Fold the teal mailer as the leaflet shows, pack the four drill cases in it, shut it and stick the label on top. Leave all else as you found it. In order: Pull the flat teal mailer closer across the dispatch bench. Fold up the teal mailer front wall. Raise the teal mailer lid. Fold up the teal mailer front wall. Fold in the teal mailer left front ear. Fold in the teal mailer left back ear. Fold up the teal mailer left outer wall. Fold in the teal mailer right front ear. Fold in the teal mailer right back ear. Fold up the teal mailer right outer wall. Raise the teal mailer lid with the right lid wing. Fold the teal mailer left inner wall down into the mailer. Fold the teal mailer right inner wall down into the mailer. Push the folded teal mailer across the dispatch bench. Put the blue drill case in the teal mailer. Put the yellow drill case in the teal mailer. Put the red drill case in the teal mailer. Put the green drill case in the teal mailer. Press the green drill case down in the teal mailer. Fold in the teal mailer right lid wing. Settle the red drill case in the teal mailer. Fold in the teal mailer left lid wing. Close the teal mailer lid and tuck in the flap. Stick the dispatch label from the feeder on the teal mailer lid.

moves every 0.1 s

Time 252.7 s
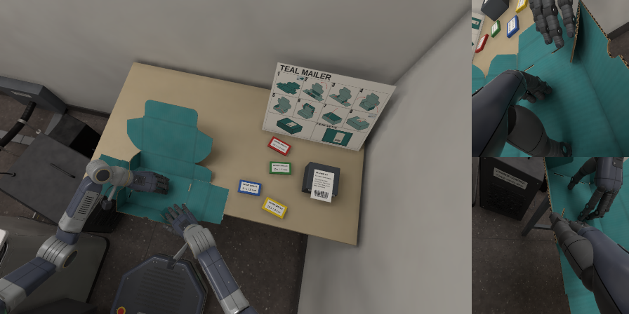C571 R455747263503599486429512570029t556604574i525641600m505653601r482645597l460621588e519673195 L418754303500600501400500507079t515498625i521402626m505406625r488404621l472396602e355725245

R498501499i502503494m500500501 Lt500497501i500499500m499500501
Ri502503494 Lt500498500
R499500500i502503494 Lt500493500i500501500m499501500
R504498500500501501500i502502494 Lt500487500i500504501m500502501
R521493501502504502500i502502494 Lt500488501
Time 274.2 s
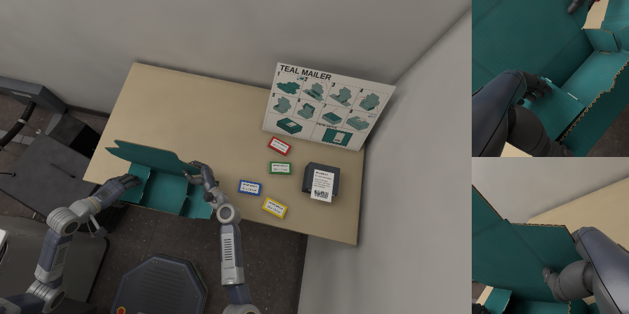C571 R454726315409534524525499597000t517548619i521560624m505559624r487559623l474558609e505707200 L402740297520596518443526422090t515506624i521401625m504400625r488400622l473404607e343739212

L503506500498501514500t499501500i500496500m500498501r500496500l499494497
Ri499478490m500484492l499500500 L500507496497506511500t499503500i500495500m500496501r500495500l499493497
L494507493496510504500r500497500
L491504496496514499500t500504499i500498500m500496500r500497500l500496498
Rt499528481i503478490l500498499 L490502500496516497500
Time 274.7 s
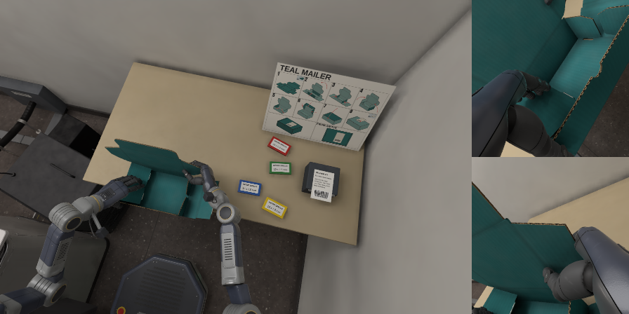C571 R454726315409534524525499597000t517548619i517559624m505559624r487559622l473558609e505707200 L400742295509599512430514430096t514509624i521396625m504394626r488395621l472397603e344738217

L491502504496517496500t501502500
L493503506496518496500t501495501i500504501m500505500r500505500l500503501
L496502509496518496500t501495501m500506500l500503502e492493524
L498502512496518497500t500493501i500507501m500509500r500509500l500505503
L499503513497518497500i500505500m500504500l500505503
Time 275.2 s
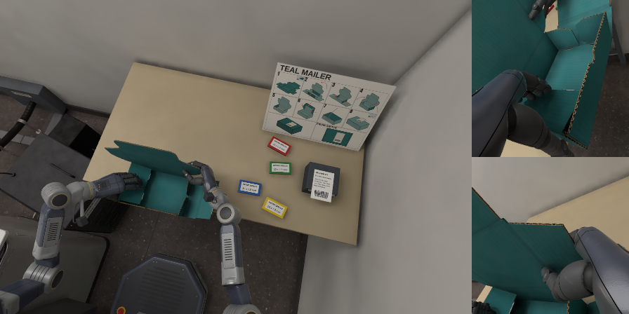C571 R454727315409534524525500597000t519548619i526559624m506559624r488559622l474558609e505707200 L398743299518598501412516456092t515506624i521401626m504399625r488399621l472400605e341735228

L500504512499518497500t500493500i500508500m500507500r500509501l501508503
L501504510501518499500t500492500i500504500m500511500r499502501l500503501
L502505508502517500500i500507500m500512500l500505502
Rt497529480l501499500 L502505506503517501500t500494499i500510500m500498500l499505501
L501505506504518501500t500490500i500511500m500495500l500509500
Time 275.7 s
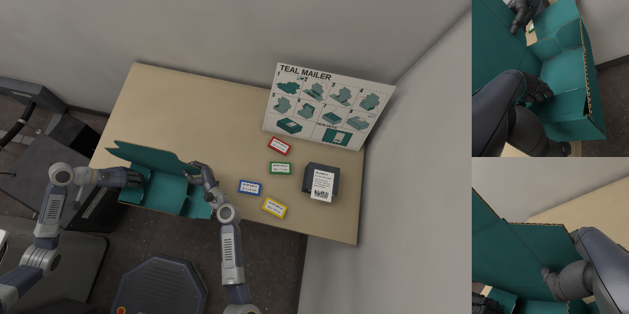C571 R454727315409534523525500597000t519548619i526559624m506559624r488559622l474558609e505707200 L399745304519598497402519489070t515496625i521413626m504409625r487403622l472412609e340729240

L502505506504518500500t500489500i500510500l500509500
L501504506504517501500t500490500i500498500
L496500504503513508500t500491500l500505500
L492497502503508513500t500497499i500504499m500502500l500494500
L493498501502503510500
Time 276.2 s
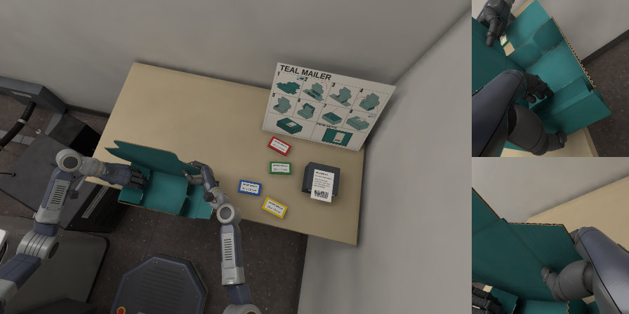C571 R454727315409534523525500597000t519548619i526559624m506559624r488559622l475558609e505707200 L398746307508600499402508517058t515481624i521412625m504404625r487403622l472420610e340722250

Ri494478489r501497499l500499500 L496501500501501506500t500500499i500511500m500504500l500496500
L497502500t500498500i500509500m500504500l500501500
L497502500500500502500i500509500l500502500
Lt500498500m500502500l500502500
Lt500498500i500508500m500502500l500502500
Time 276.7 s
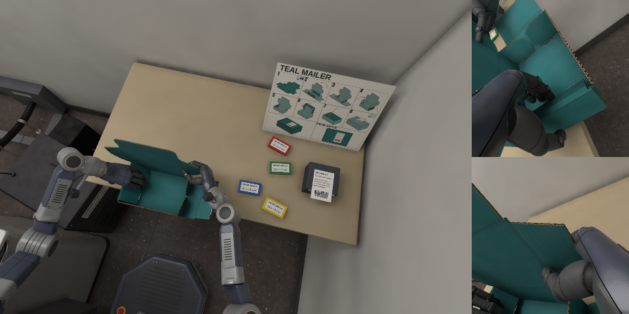C571 R454726315409534523525500597000t518548619i521559624m505559624r488559622l474558609e505707200 L397747307502600500402502519051t515480624i521418625m504409625r487403622l472417610e340721251

Lt500498500m500502500
Lt500498500i499508500m500502500l500502500
Lt500498500i499508499m500502500
Lt500498500m500502500l500502500
L499502500501499502500t500498500i500508499m500502500l500502500
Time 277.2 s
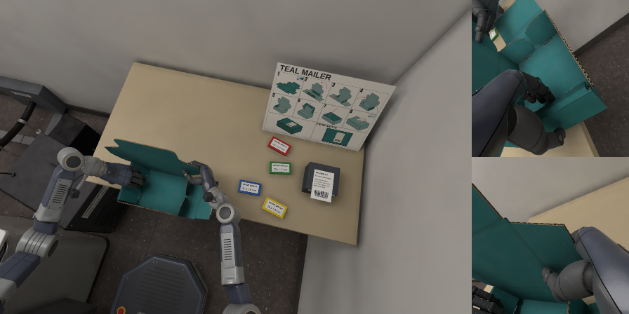C571 R453726315409534523524499597000t518548619i521559624m505559624r488559622l474557609e505707200 L397747307501600500402501519045t515477624i521422626m504413625r487403622l472420610e340721251

L499503500501499503500t500498500m500502500
L499502499500500502500t500498500m500502500l500502500
L499501499500500501500t500498500i500506500m500502500
Rt499530480l500501500 Lt500498500m500502500l500502500
L500501500t500498499i500506499l500502500
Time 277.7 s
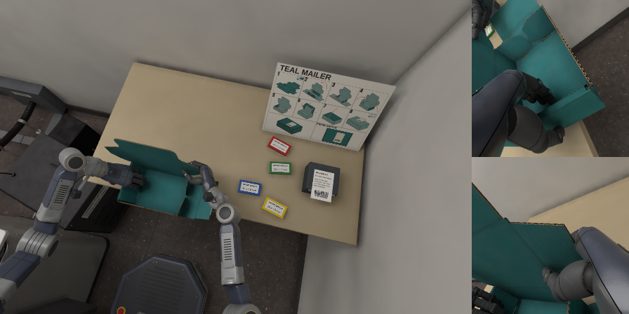C571 R453726315409534523525500597000t518548619i521559624m505559624r488559622l474558609e505707200 L396748307498600500402498518039t516474624i521426626m504415625r487403622l472423610e341721251

Lt500497499i500506499m500502500l500503500
Rt499529480r500498500l499499499 L499501499i500506499
hold
hold
Rr500496499l501500500 L499501500
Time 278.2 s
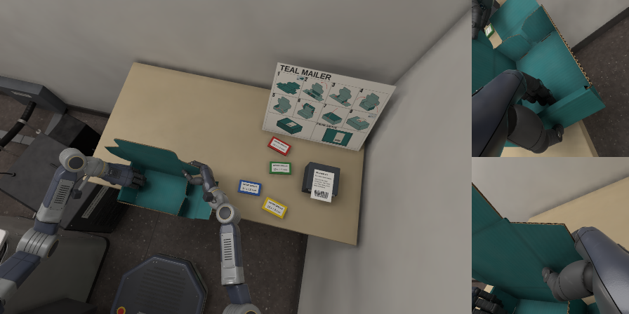C571 R453726315409534523525500597000t518548619i521560624m505559624r488559623l473558608e505707200 L397748307498600500402498518034t516472623i521429625m504417625r487403622l472426610e341721251

Lm500501499
Lt500499500
Rl499500500 Lm500501500
L499501499
Lt500498500i500505499l500501500
Lt500497500m500501500
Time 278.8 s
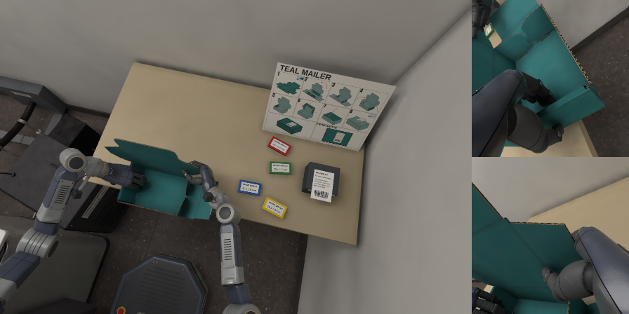C571 R453726315409534523525499597000t518548619i521560624m505559624r488558623l473558609e505707200 L397749307498600500402498518032t516471623i521430625m504419625r487403622l472426610e341721251

L500501500t500495499i500505499r500501500
Lt500494499i500506500m500502500l500501500
L500501499t500493498i500506499
Lt500492498i500507499m500503500r500501500l500501500
L500501499t501490498i500507499l500502500
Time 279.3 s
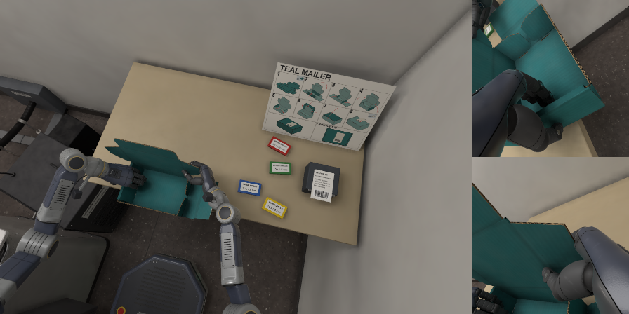C571 R453726315409534523525499597000t518548619i521560624m505559624r488558623l473558609e505707200 L396749307498600500402498518027t515469623i521433625m504421625r487404622l472427610e341721251

L500501499t501489497i500507498m500503499r500501500
L500501500500500499500t501488497i500509498m500503499r500502500
L499501500499500494500t501487496i500510498l501502500
L498501500498500489500t501486496m500502500r500502500
L498502500498500487500t501485495i499511497m500502500r500502500
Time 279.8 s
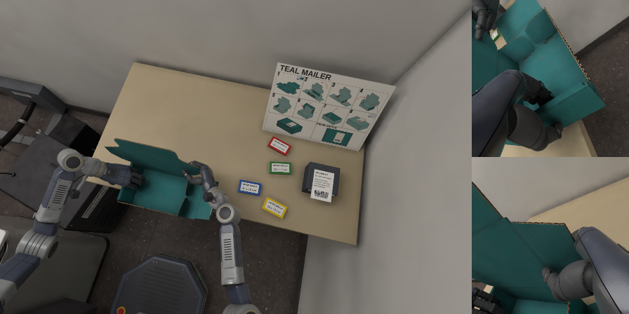C571 R454726315409534523525499597000t518548619i521560624m505559624r488558623l473558609e505707200 L396749307507600499402507518024t516468623i521433626m504425624r487407622l473430610e340722249

L498502500498500487500t501484495i499513496m500502500r500502500
L498502500498500487500t501484495i499514496m500502500r500503500
L499501500498500488500t501484495i499515496r500503500
L500501499498501492500t501483494i499515495r500503500
L501502499499501496500t501483494i499516495m500501500r500503500
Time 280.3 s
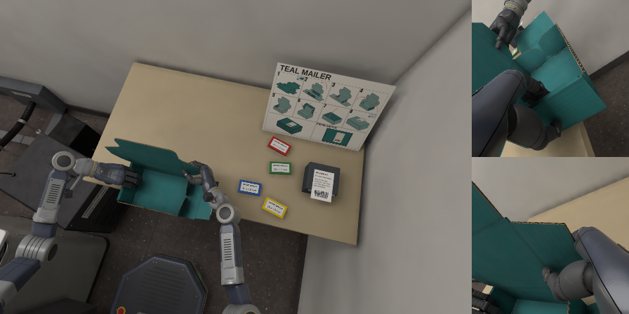C571 R454726315409534523525499597000t518548619i521560624m505559624r488558623l473558609e505707200 L395749307527596495405527517020t516465622i521433626m504428624r487411622l473431610e339724247

Lt502482494i500517495r500503500
Lt502481493i500517494m500501499r500504500
Li499518494r500504500
Lt502480492m500501499r500504500
L503501499500500500500t502479492i499519493m500501500r500504500
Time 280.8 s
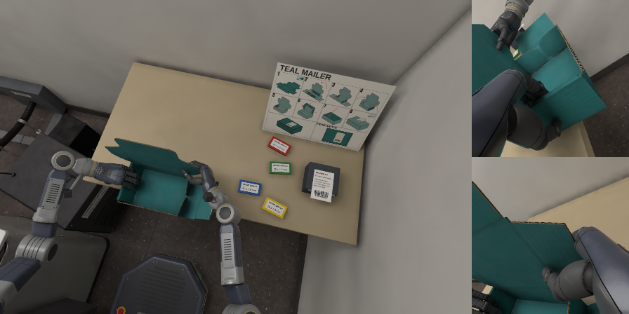C571 R454726315409534523525500597000t518548619i521560624m505559624r488558623l473558609e505707200 L395749307528596495406528517019t516465622i520433626m504429623r487417622l473431610e339724247

L504501499501500505500t502478491i500520493r500504499l500501500
L505501499502500510500t502477491r500505499
L505501498502500512500t502476490i499521493m500501500r500505500
L505501498502500513500t502475489i499521492r500504500
L505501498502501514500t503471487i499523491m500504499r500504500l500502500
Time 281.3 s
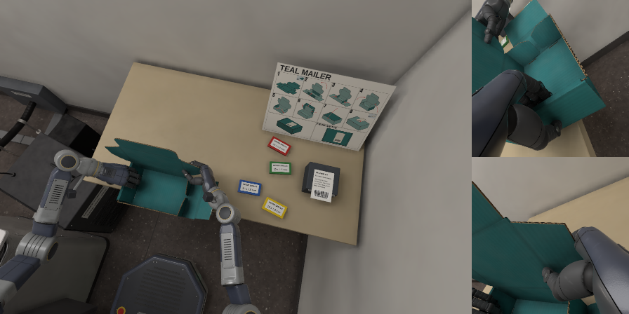C571 R454726315409534523525500597000t518548619i521560624m505559624r488558623l473558609e505707200 L396749307511599498402511517019t516466623i521434625m504431623r487424621l473431610e340723249

L504502499502501512500t503469486r500504500
L502502499501500502500t504467485r500504500
L500502499499500493500t504466483i498522492r500504500
L498502499498501488500t504464482i498523492r500505499
L498503499498501487500
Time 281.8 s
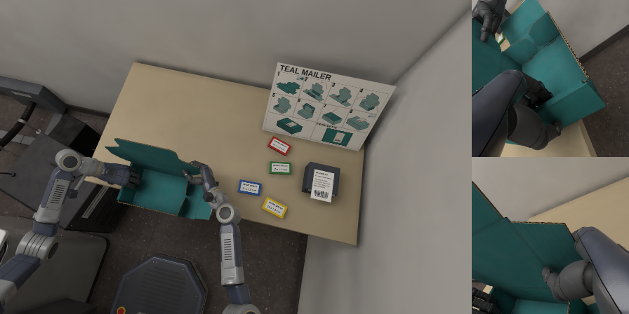C571 R454726315409534523525500597000t518548619i521560624m505559624r488558623l473558609e505707200 L396749307512599498402512518017t516466623i521434625m504432623r488430621l473433610e340723249

L500503499498500488500t504465481i499526490m500503499r500504499
L501502499498500489500t504465482i499527489m500505499l500503499
Rt499530479m499485493r501496499l500499500 L501502499498501492500
L502502499499501496500t504465481i497527488r500504500l500504499
L502501499500500498500
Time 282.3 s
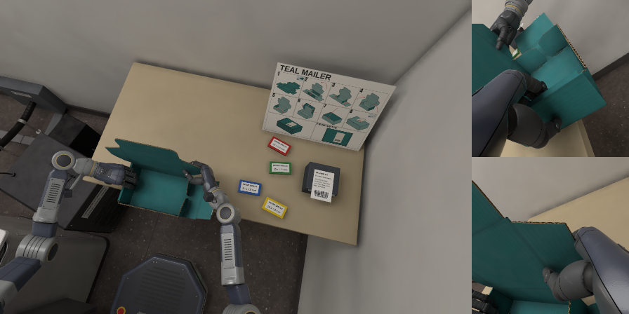C571 R454726315409534524525499597000t517548619i521560624m502559624r488558623l473558609e505707200 L395749307527596495406528518009t517461622i521439625m504435622r488434620l473434609e339724247

Rm502486494r500497499l501499500 Lt503468482i499523490r500503500
Lt505468482i504522491m500503499r500503500l500503500
Li504523491r500503500
Lr500504499l500504500
L503500500500500501500i502523489
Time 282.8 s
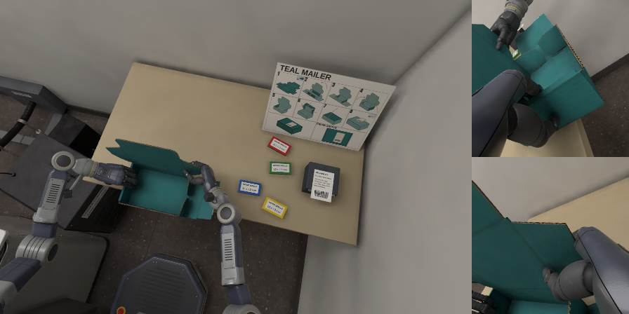C571 R454726315409534524525499597000t517548619i521560624m503559625r488558623l473558609e505707200 L395749307528596495406528518005t516459621i518442625m504438622r487438621l473435609e339725246

L504500500501500507500t504467481i502523489r501504499l500505499
L505501500503499512500
L506502500503499514500
L506503499503500515500
Rm502486493l499500500 L506505499503500515500
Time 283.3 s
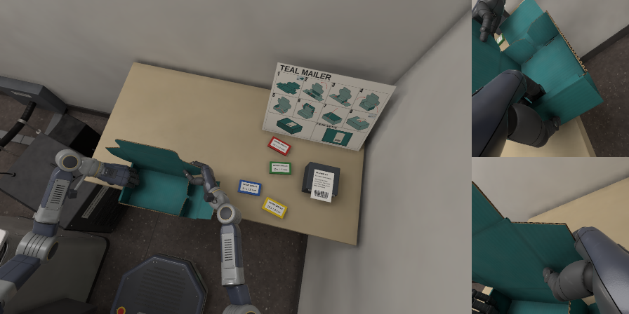C571 R454726315409534524525499597000t517548619i521560624m503559625r488559623l473558609e505707200 L396749307507600499402507518004t516460622i519442624m504439621r488440620l473439608e340722249

L505507499502499513500t503466480l499500500
L504507499501500507500
Lt505464478i501521490r500503500l500499501
L502507500500500501500
hold
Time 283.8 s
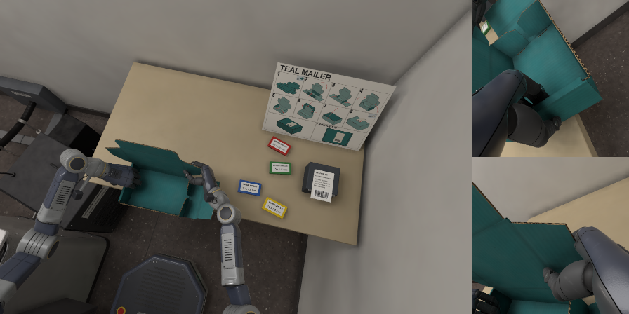C571 R454726315409534524525499597000t517548619i521560624m503559625r488559623l472558609e505707200 L396749307495600502402495518005t517460622i519443624m504439621r488441621l473438609e341721251

R495507499t499522487i499484493m501489495r501498499l500499500
R495505499t499507497i500495499m500497499r500499500 Lr500504499l500499500
R496502499t500499500i500501500m500501500r500501500l500501500
R500499498t500498500i500502500m500502500r500502500l500503500
R507494497t500500499i500500499m500500499r500500499l500501500
R525485494t500500499i500501500m500501500r500501500l500501500
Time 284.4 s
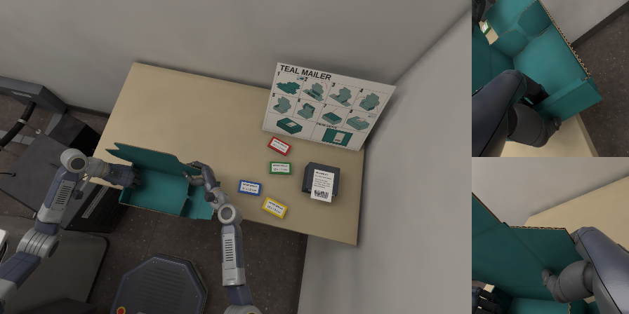C571 R455725314409535522524501597001t516545619i521562624m503561625r488561623l472560609e506706200 L396749307495600502402495518005t517460622i519443624m504439621r488441621l473437609e341721251

R541479490500500500500t500493501i500506500m500505500r500506499l500507500e512486489
R546480487503498498500t499476504i500516501m500515500r500517499l500513500e511488488
R541485485506496495500t499483504i500507501m501505500r500507499l500508500e506495491
R531492486510494492500t499482503i500510500m501509500r500509499l500512500e501501493
R522498487512492490500t499492501i500503500m500503500r500502499l500506500
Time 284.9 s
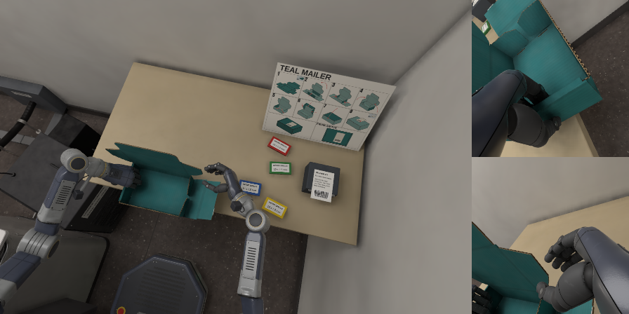C571 R477716307410539521518490598033t515525623i521574625m504572625r488573622l472573609e510702193 L396749307495600502402495518005t517460622i519443624m504439621r488441621l473437609e341721251

R519501487512492490500t500492501i500504500m500505500r500505500l501506500
R518501487513492490500i500500501r500502500
R517502486513492490500
R516504486512492490500i500499500
R516506486512492490500
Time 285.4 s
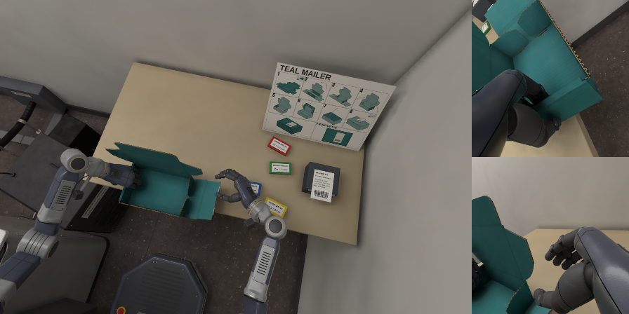C571 R486718300416551519501467594045t515517624i521577626m504577625r488577622l473579609e509705192 L396749307495600502402495518005t517460622i519443624m504439621r488441621l473437609e341721251

R514508485513492490500t500501500m500499500r500499500e500500501
R512511485513492490500
R510513486513492490500t500502500i500499500m500500501l500499500
R508515487513492490500t500501500m500499500
R506517487512492489500t500502500
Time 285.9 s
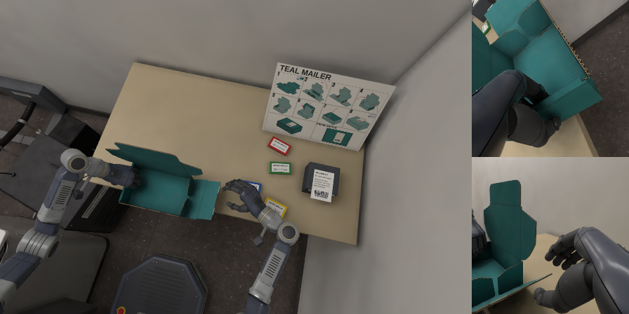C571 R494725291425562522477444580043t515518624i521576626m504576626r488576622l473578609e508706192 L396749307495600502402495518005t517460622i519443624m504439621r488441621l473437609e341721251

R503519487512492489500t499500500
R502520488513492490500r500499500
R502520489513492490500
R501520489512492490500i500499500l500499500e500501502
R501520488512492490500e500500501
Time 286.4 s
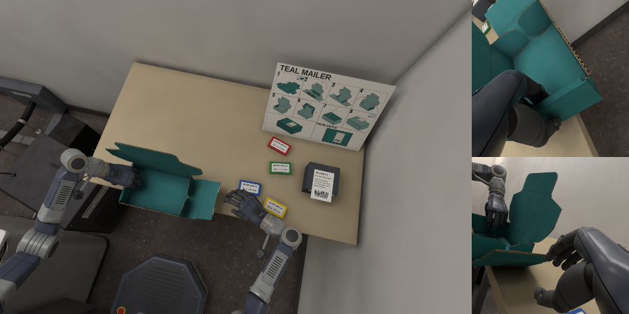C571 R496736285434570527454434560042t515519624i521575626m504575625r488576622l473578609e506708193 L396749307495600502402495518005t517460622i519443624m504439621r488441621l473437609e341721251

R502520488513492490500t500502500i500499500
R500520488513492490500t500501500m500499500
R496518491511493490500
R483509498506496494500
R470498505502498498500t500495500i500505500m500505500r500504500l499504500
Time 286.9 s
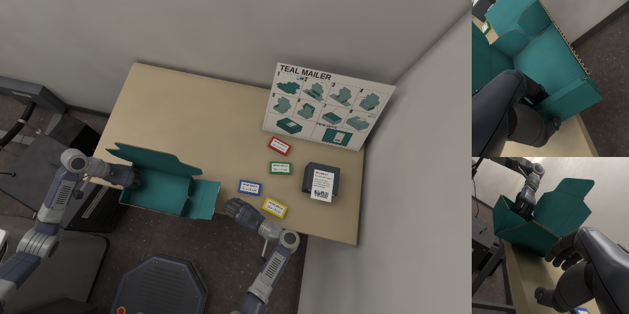C571 R494746280443574535437433539040t515520624i521574626m504574625r488575622l473577609e504711192 L396749307495600502402495518005t517460622i519443624m504439621r488441621l473437609e341721251

R470484506500496500500t500494500i500506500m500506500r500505500l499505500e499502497
R475473506499493500500t500496500i500504500m500504500r500503500e505493504
R476471507500493500500t500497500i500502500m500502500r500502500l500502500e505492508
R472475508500493501500
R470479509500493501500
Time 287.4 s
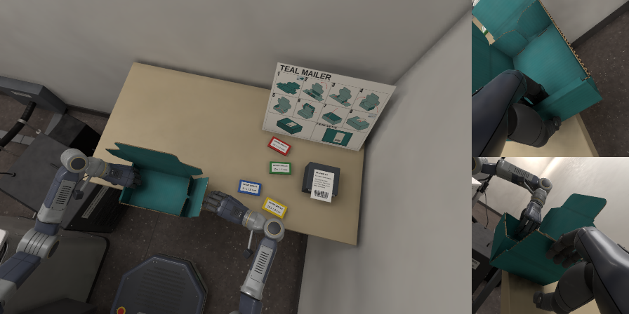C571 R478733284440575528432433532051t515514624i521580626m504580625r488580622l472583609e505710193 L396749307495600502402495518005t517460622i519443624m504439621r488441621l473437609e341721251

R467483510500493500500m500501500
R465488511500492500500e498496517
R465492510500493500500e498496518
R468496508500496498500m500501500e497498512
R470500507499499496500
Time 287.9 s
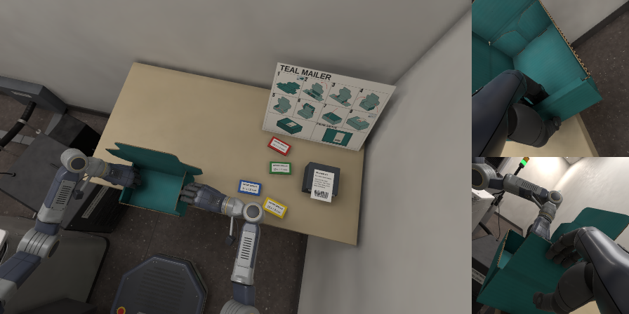C571 R461728289437575520429434523052t515513624i521579625m504580625r488581622l472583609e503708201 L396749307495600502402495518005t517460622i519442624m504439621r488441621l473437609e341721251

R472506506499500495500
R475512505498500495500t500497500i500506500m500503500r500503500l500503500
R479516504498500495500i501507500
R484519503498500494500t500496500i501509500m500504500r500504500l500504500
R491522501498500492500t501496500i501509500m500504500r500504500l500503500e500498503
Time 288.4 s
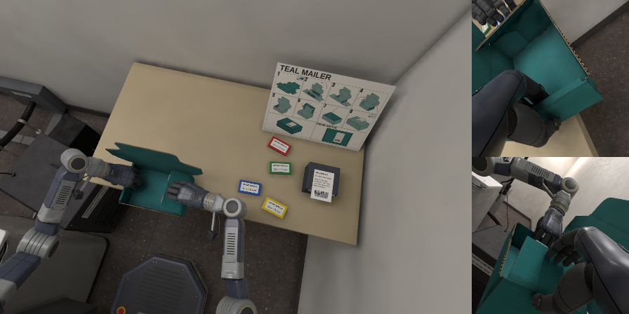C571 R448734292446582517422443525060t514509624i521584625m504583625r488584622l472587609e501710204 L396749307495600502402495518005t517460622i519442624m504439621r488441621l473437609e341721251

R496523500497500490500t501499500i500504500m500502500r500502500l500501500e502495503
R499520500497500488500i499499500e504492505
R501515500497500488500t500503500i499499500r500497500l500497500
R502508500498501492500t500508500i500496500m500498500r500496500l500496500
Rt500499500i500498500m500499501r500501500l500501500
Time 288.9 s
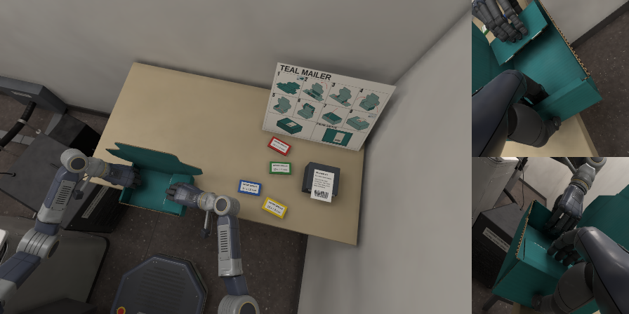C571 R448743292461591512413459528063t515509624i521587625m504586625r488584622l472586610e503706206 L396749307495600502402495518004t517460622i519442624m504439621r488441621l473437609e341721251

Rt500498500
Rm500498500
R500501500499500499500t500503500i500495500m500499500r500496500l500496500
R500504500497500493500t500504500m500499500l500496500
R501507500496500487500t500505500i500501500m500500499r500495500l500497499
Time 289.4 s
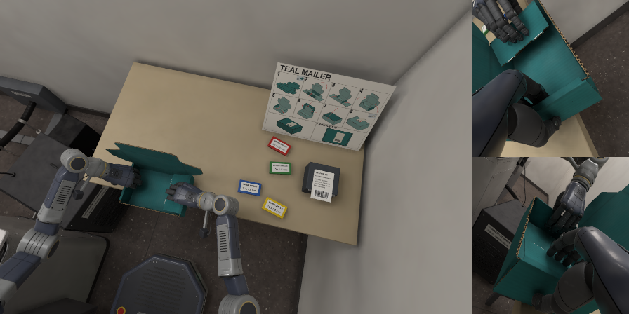C571 R448744292467594511411465529059t515511624i521584625m504586625r488583622l472584610e503705207 L396749307495600502402495518004t517460622i519442624m504439621r488441621l473437609e341721251

R501507501495499485500t500504500i500501500m500501500r500500499l500497499
R503505503495498485500t500504500m500501500r500501500l500496500
R507501507495497485500t500504500l500494500
R509498509496496487500t500504500l500494500
R506499506498497491500t500503500l500495500e499482515 L500506499t505466479i500522490l500501500
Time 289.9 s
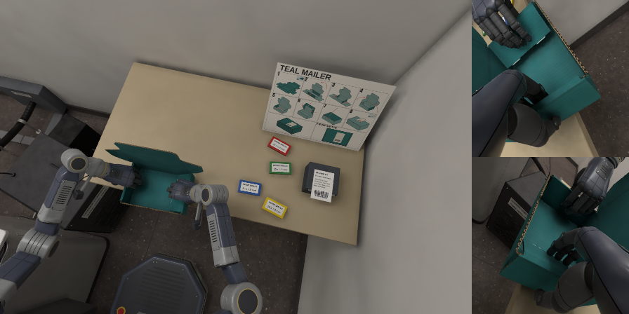C571 R452746294493600501404493526054t515518624i521586625m504588625r488585622l473577609e504694217 L397749307496600502402495518004t517459622i519441624m504439621r488441621l473437609e341721251

R503501502499499495500t500503500r499500500l500495500e499492507
R502501500t500503500l500495500
R502502499500501499500t500503500l499500500
R502501499500501499500t500503500l500501500
Rt500503500 Lt502466480i496524489r500503499l500499500
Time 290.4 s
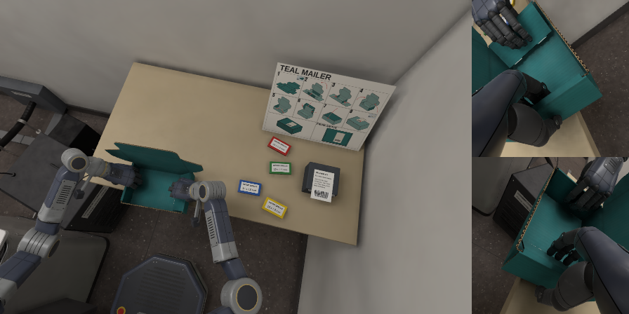C571 R453746294498600500403498525050t515522625i521586625m504587625r487585622l473575609e504692218 L397749308496600502402495518004t519459622i524442624m504439621r488441621l473438609e341721251

Rt500503500
Rt500503500
Rt500503500
R500501500t499503500 Lt503467480r501505498l500501500
R500503500499500498500t499503500
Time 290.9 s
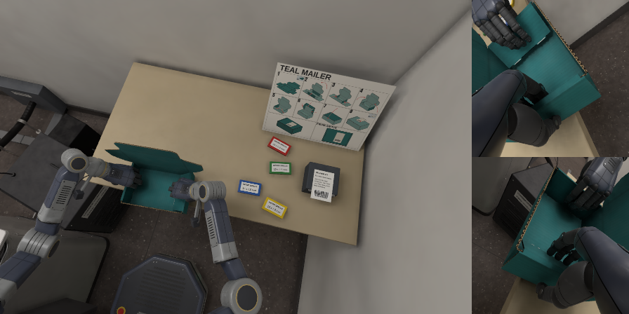C571 R453747294498600500403498525045t515526625i521586625m504587625r487585622l473576609e504692218 L397749307496600502402495518004t518459622i520441624m504439621r488440621l473437609e341721251

R500504499499500496500t500503500
R500504499t500503500
Rt500503500
Rt500503500
R500502499
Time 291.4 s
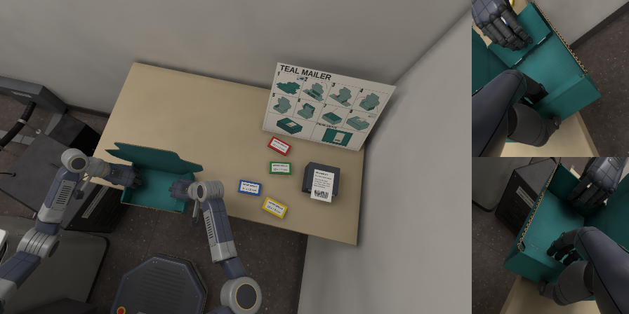C571 R453747294502600500403501525040t515531625i521586625m504587625r487585622l473576609e504692219 L397749307496600502402495518004t518459622i520441624m504439621r488440621l473438609e341721251

Rt500502500
R500502499t500502500
Rt500503500
R499502499
Rt500505498i500496500m500498500l499507500
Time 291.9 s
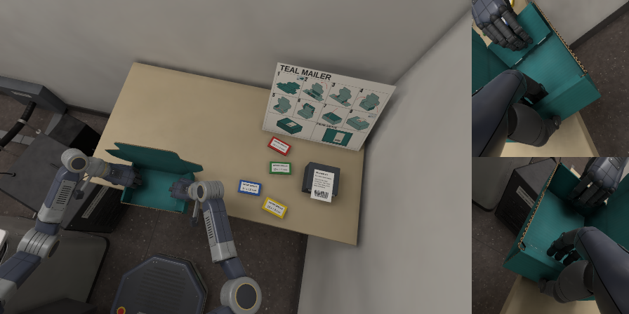C571 R453748294502600500403502525038t515534625i521585625m504587625r487585622l473576609e504692219 L397749307496600502402495518004t518459622i520441624m504439621r488440621l473438609e341721251

R499503499
Rt501506498i500495500m500497500r501499500
Rt501506498r501498500l500501500
Rt501507498i500496500m500498500
R499502499t501508498i500496500m500498500l500499500
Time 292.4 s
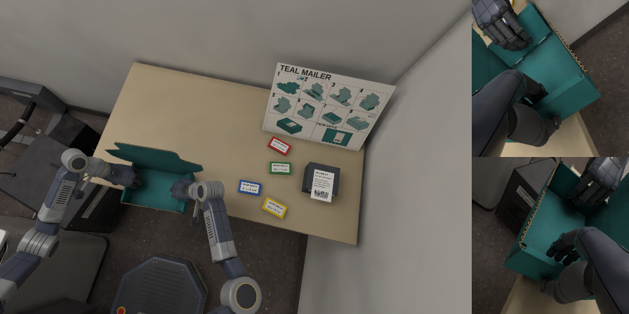C571 R453748294502600500403502525033t515536623i521582625m504585625r488584622l472582609e503692219 L397749307495600502402495518004t518459622i520441624m504439621r488440621l473438609e341721251

Rt501509497i500495500r500498500
Rt501510497m500498500 Lt503468481r500505498l500499500
Rt501510497i500495500m500497500
R497502499t501511496i500494499r500498500
Rt501512496i500493499m500497499l500499500
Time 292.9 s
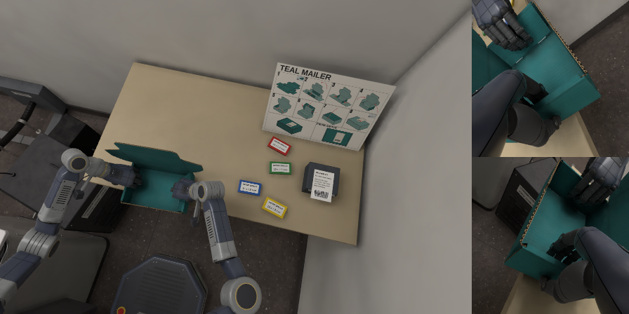C571 R454749294502600500403502526029t515538623i521580625m504583625r488582622l472581609e503692219 L397749307495600502402495518004t518459622i520441624m504439621r488441621l473437609e341721251

R497501499500500501500t501513496m500497499r500498500
R498501499501500506500t501514495i500494499r500497500l500499500
R498501499503500512500t501514495i499493500m500497500l500498500e500512491
R498501499504500514500t502515495i499493500r500497499
R498501499503500514500t502516494i500493499m500497500r500497499
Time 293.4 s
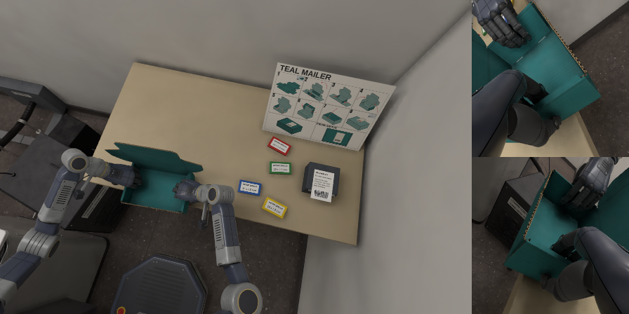C571 R455749294486599504404486526021t515541622i521576625m504579625r488579621l473579609e504696215 L397749307495600502402495518004t518459622i520441624m504439621r488441621l473437609e341721251

R497501499503499513500t502517494i500492499m500497500r500497500l500498500
R496501499503499511500t502517493i500491498m500497499
R496501499502500508500t502518492m500497499r500497500l500498500
Rt502519492i500491498r500496499
R494500500t503519492
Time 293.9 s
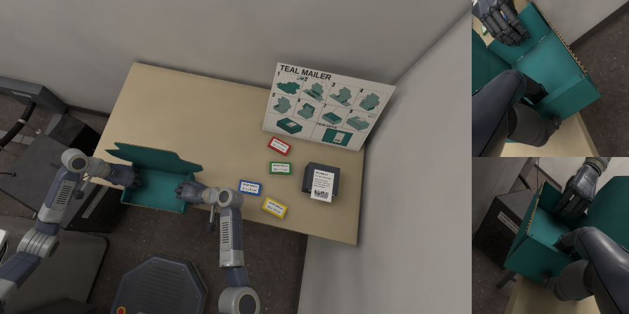C571 R455749294473596507407472525019t515542622i521575625m504577624r488578621l473578609e502702212 L397749307495600502402495518004t518459622i520441624m504439621r488441621l473437609e341721251

R494500500500499502500t503520491i499490498m500497499
Rt503521491
Rt503522490i500489498m500497499
R494500500500500499500t503523490m500496500r500496500
R493500500499500495500t503523489i500488498
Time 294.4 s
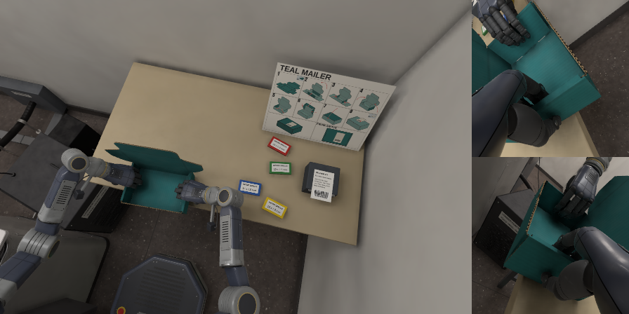C571 R455749294474596507407473525018t515543622i521574625m504577624r488578621l473578609e502701212 L397749307495600502402495518004t518459622i520441624m504439621r488441621l473437609e341721251

R491500500498500490500t503524488i499488497m500496499
R491500501497500488500t504525488i499487497r500495499 Lt502468481i500525488l500501500
R491501501496500487500t504526487m500496499e501483514
R491501501496500487500t504528485i500487497l500501500e501480515
R492502500497500490500t504530484e499487512
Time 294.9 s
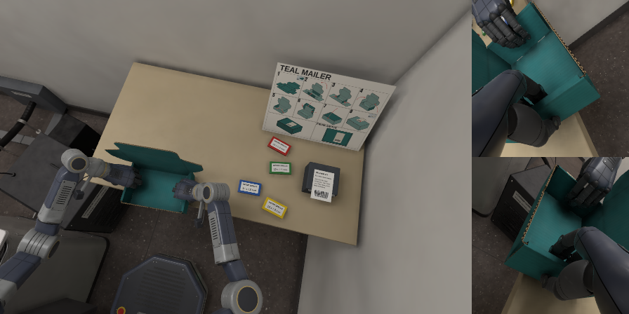C571 R454748294497600501403497526018t515541623i521572624m504575623r488575621l473577609e504693217 L397749307495600502402495518004t517459622i519441624m504439621r487441621l473438609e341721251

R495502500500500499500t505532482
R496503499502500508500t505533481i499487497l500499500
R497503499502500513500t505534480r500497500
R497502499503499513500i500486497m500496499r500496500
R496502499503499512500t506534480i500485497m500495499 L499506499
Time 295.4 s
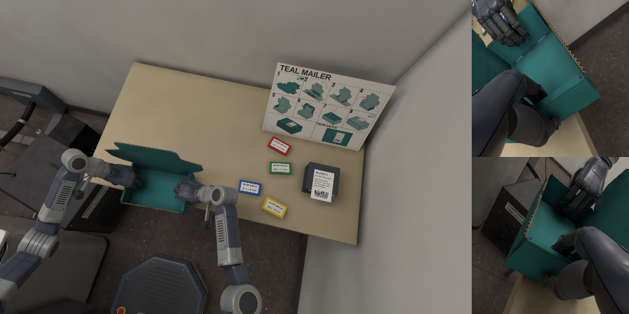C571 R455749294481598505405481525017t515543622i521573625m504576624r487576622l473577609e504698214 L397749307495600502402495518004t517459622i518442624m504439621r487441620l473438609e341721251

R496502500502500511500i500483496m500494499r501494499l500501500
R495501500502500508500
R494500500501500504500t505533480i499482495m500493498l500499500
Rt505532481l500497500
R493500500r500494499
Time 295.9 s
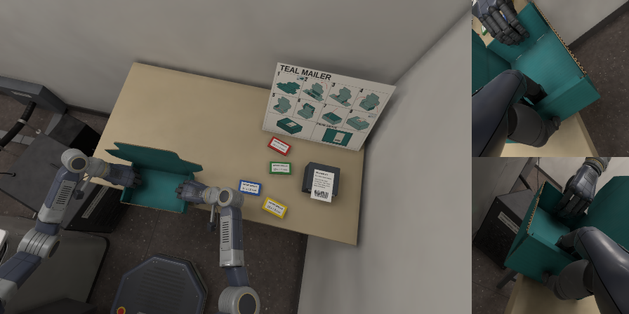C571 R455749294473596507407472525013t515544622i521571624m504574624r488575621l473577609e502702212 L396749307495600502402495518004t516459622i518442624m504439621r487441620l473438609e341721251

Rr500495499l500499500
Ri500485496m500496499r500498499
hold
R493500500500500500500t505530482r500497500
R492499500499500495500r500495499
